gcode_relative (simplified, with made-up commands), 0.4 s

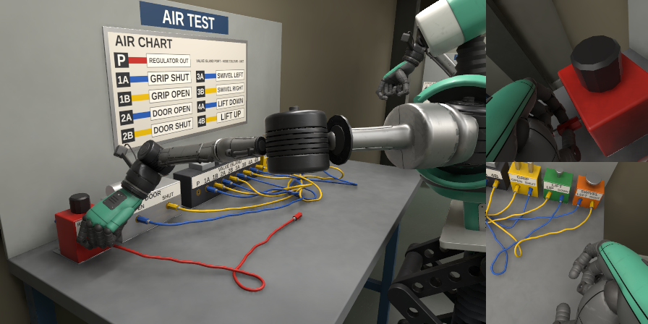R 308 -423 283, -18 40 -90, 93 -21 -29, 20, tips 16 22 106, 17 72 108, 6 43 74, -10 40 66, -22 40 59. L 660 528 34, 26 1 -96, -7 -100 -3, 1, tips 19 -35 105, 19 -57 107, 7 -45 62, -10 -43 56, -22 -42 51. Base. Camera 36 917 404, 54 -80 -27, -83 -56 0

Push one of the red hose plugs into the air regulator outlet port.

T1 G91 G1 X0.0 Y0.0 Z0.0 A0.0 B0.0 C0.0 S20.6
T2 G91 G1 X10.0 Y-1.3 Z-0.6 A0.0 B0.0 C0.0 S0.2
T2 M100 (thumb) -0.9 0.1 0.3
M100 (base) -0.4 0.0 0.1
